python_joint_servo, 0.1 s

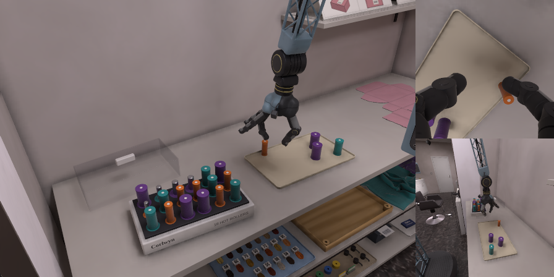R joints 5 62 2 103 7 11 -41, 700 -30 153, 8 5 -100, 86 50 9, 47, tips 0 -36 176, 30 118 163, 0 33 178, -30 123 159. Torso joints 874. Camera -17 663 750, 74 -43 -52, -53 -85 -5
arm.servo_j([0.094, 1.077, 0.032, 1.805, 0.125, 0.188, -0.722])
arm.gripper.move(0.047)
arm.move_thumb(0.000, -0.036, 0.176)
arm.move_index(0.030, 0.118, 0.163)
arm.move_middle(0.000, 0.033, 0.178)
arm.move_ring(-0.030, 0.123, 0.159)
torso.move(0.874)

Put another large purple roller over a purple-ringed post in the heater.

arm.servo_j([0.172, 1.096, 0.026, 1.767, 0.148, 0.215, -0.824])
arm.move_thumb(0.000, -0.036, 0.175)
arm.move_index(0.030, 0.124, 0.156)
arm.move_ring(-0.030, 0.125, 0.157)
